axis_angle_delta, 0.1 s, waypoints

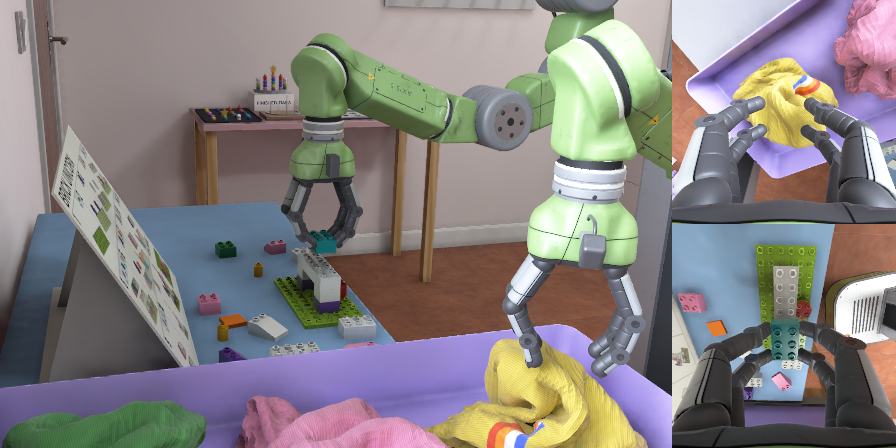R 513 -256 114, 0 0 -100, -98 19 0, 25, tips 18 -19 146, 18 22 146, -18 21 146, -18 -20 145. L 539 245 150, 0 0 -100, 71 -71 0, 42, tips 18 29 147, 18 -29 147, -18 -29 147, -18 29 147. Base. Camera 1063 673 460, -50 -81 -29, -85 52 3

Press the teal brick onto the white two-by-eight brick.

right position: 0.1 0.7 -1.3; rotation: 0.00 0.01 -1.00 2.5; gripper: 1.1; thumb: 0.0 2.9 -1.6; index: 0.0 -4.2 -2.3; middle: 0.0 -4.0 -2.3; ring: 0.0 3.8 -2.1
left position: 0.0 0.0 0.0; rotation: -0.62 0.19 -0.76 0.3; gripper: 4.1; thumb: 0.0 0.0 0.0; index: 0.0 0.0 0.0; middle: 0.0 0.0 0.0; ring: 0.0 0.0 0.0
base: 0.0 0.0 0.0
